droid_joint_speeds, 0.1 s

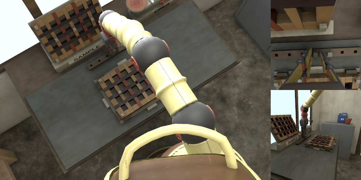R joints -21 52 29 57 0 42 -3, 700 258 61, 0 0 -100, 41 -91 0, 26. Torso joints 410. Camera 73 235 1479, 28 -3 -96, -15 -99 -1

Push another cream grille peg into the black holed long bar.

[0.01, 0.04, -0.02, -0.04, 0.01, 0.04, -0.03, 1.00, 0.000]
